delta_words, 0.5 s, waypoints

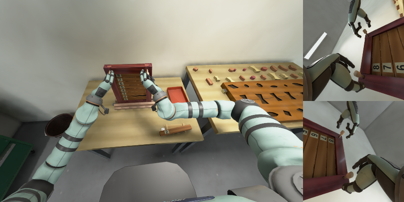R -14 319 399, -8 0 100, -70 -71 -5, 33, tips 12 8 104, 13 70 105, 5 37 62. L -200 318 384, -8 0 100, -71 71 -5, 32, tips 13 -9 104, 13 -70 105, 5 -37 62. Base. Camera 1344, 1 80 60, 100 -2 0

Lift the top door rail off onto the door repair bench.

R right 2 up 6 near 20 tipnear 4 cw 1 tipleft 2t500500500i500500499m500500499 L right 3 up 7 near 21 tipnear 3 ccw 1 tipright 3 open 1t501501500i500499500m500500500
